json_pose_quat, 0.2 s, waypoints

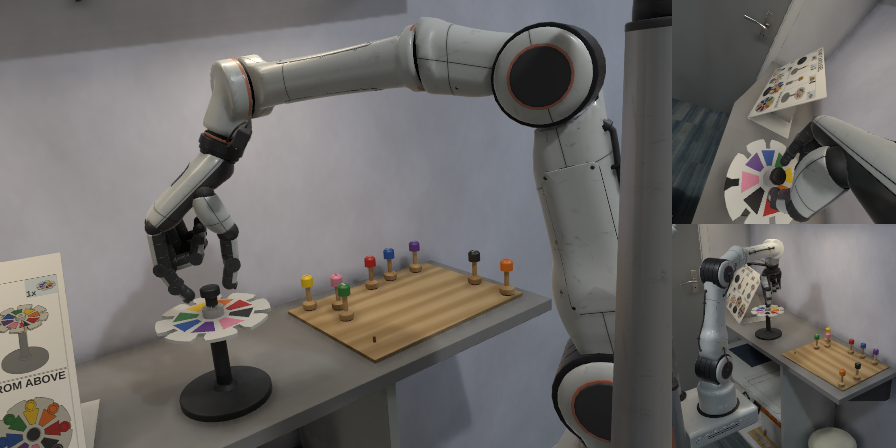R 515 306 189, -5 -16 -99, 42 89 -16, 24, tips 21 35 177, 22 99 178, 9 61 105, -14 58 94, -30 56 85. Base. Camera -257 548 469, 82 -51 -26, -55 -83 -10
{"arm": {"position": [0.515, 0.306, 0.189], "rotation": [0.009, -0.215, -0.973, 0.082], "gripper": 0.024, "thumb": [0.021, 0.035, 0.177], "index": [0.022, 0.099, 0.178], "middle": [0.009, 0.061, 0.105], "ring": [-0.014, 0.058, 0.094], "little": [-0.030, 0.056, 0.085]}, "base": [0.000, 0.000, 0.000]}

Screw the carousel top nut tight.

{"arm": {"position": [0.513, 0.307, 0.188], "rotation": [0.003, -0.048, -0.995, 0.093], "index": [0.022, 0.098, 0.178], "ring": [-0.014, 0.058, 0.093]}}
